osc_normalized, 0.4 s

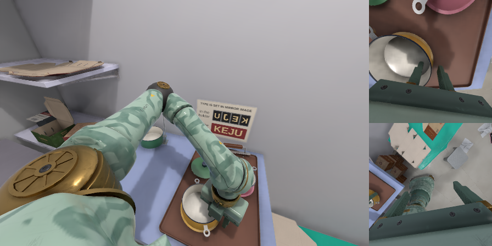R 405 -249 269, 0 0 -100, 0 -100 0, 110. L 332 173 37, 0 0 -100, 25 -97 0, 36. Base. Head 54 33. Camera 134 72 506, 49 68 -54, 81 -59 0

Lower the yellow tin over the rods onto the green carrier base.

[0.000, 0.000, 0.000, 0.000, 0.000, 0.000, -1.00, -0.003, -0.001, 0.000, -0.006, 0.006, -0.001, 1.00, 0.000, 0.000, 0.000, 0.000, 0.000]
